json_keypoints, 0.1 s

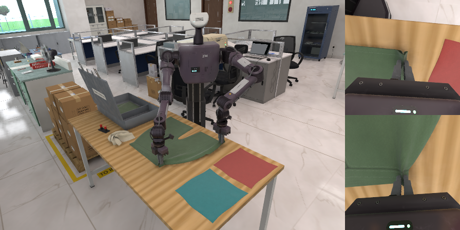R 624 -315 830, 0 0 -100, 80 60 -1, 6. L 458 91 837, 0 0 -100, 80 60 0, 6. Base. Camera 1705 -246 1674, -90 2 -44, 4 100 -5
{"right": {"points": [624.8, -314.2, 949.8, 614.1, -322.5, 829.8, 634.7, -306.9, 829.7]}, "left": {"points": [458.0, 91.4, 957.0, 468.2, 99.4, 837.0, 447.1, 83.5, 837.1]}, "base": [0.0, 0.0, 0.000]}

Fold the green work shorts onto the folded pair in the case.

{"right": {"points": [620.0, -317.8, 964.1, 612.7, -323.4, 844.0, 628.6, -311.4, 844.1]}, "left": {"points": [445.7, 83.5, 978.9, 456.4, 91.9, 858.9, 435.1, 75.8, 858.9]}, "base": [0.1, 0.1, 0.000]}
